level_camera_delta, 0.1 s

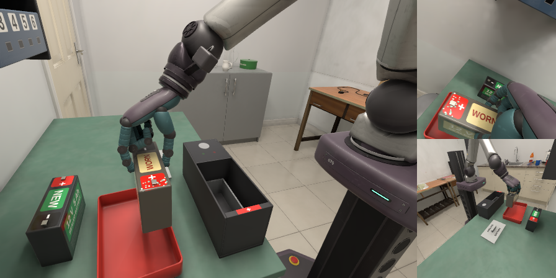R -95 223 326, 8 97 -23, -95 1 -31, 28, tips 13 18 124, 16 76 126, 6 45 63, -10 42 56, -22 42 51. Base. Camera 410, 3 46 89, 100 -6 0

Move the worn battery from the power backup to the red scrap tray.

R468528490500502501485t506545483i506455482m500500500r500500500l501499501 B500500500
